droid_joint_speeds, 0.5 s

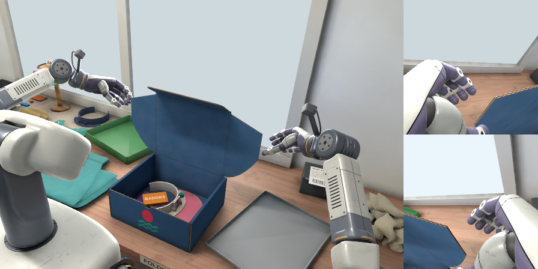R joints 91 63 -64 85 114 -60 41, 619 -262 282, 0 81 -58, 100 0 0, 66, tips 15 6 125, 21 87 126, 4 87 126, -12 87 122, -27 89 109. L joints 114 63 -96 80 132 -52 31, 631 272 288, 0 -82 -57, -100 0 0, 45, tips 15 -16 124, 21 -77 125, 4 -77 126, -13 -77 122, -28 -80 109. Torso joints 521. Camera -184 -413 739, 80 37 -48, 45 -89 6

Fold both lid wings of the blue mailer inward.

[0.01, -0.03, 0.00, -0.04, -0.01, 0.00, 0.01, 0.32, 0.000, 0.000, 0.000, 0.000, 0.000, 0.000, 0.000, 0.000, 0.000, 0.000, 0.000, 0.000, 0.000, 0.000, 0.000, 0.00, 0.00, 0.00, -0.01, 0.00, 0.00, 0.00, 0.53, 0.000, 0.000, 0.000, 0.000, 0.000, 0.000, 0.000, 0.000, 0.000, 0.000, 0.000, 0.000, 0.000, 0.000, 0.000, -0.001]
